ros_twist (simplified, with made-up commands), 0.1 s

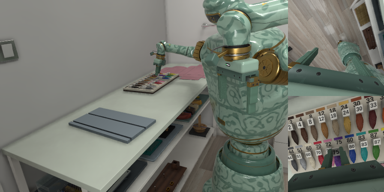R 226 -755 81, 19 -15 -97, -70 -71 -3, 22. L 336 333 251, -4 0 -100, 1 -100 0, 110. Base. Camera 704 827 490, -21 -92 -33, -96 25 -10

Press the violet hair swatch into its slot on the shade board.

right_twist: {linear: {x: -0.019, y: -0.007, z: -0.027}, angular: {x: 0.00, y: 0.00, z: 0.00}}
right_gripper: {position: 0.000}
left_twist: {linear: {x: 0.000, y: 0.000, z: 0.000}, angular: {x: 0.00, y: 0.00, z: 0.00}}
left_gripper: {position: 0.110}
cmd_vel: {linear: {x: 0.000, y: 0.000}, angular: {z: 0.00}}
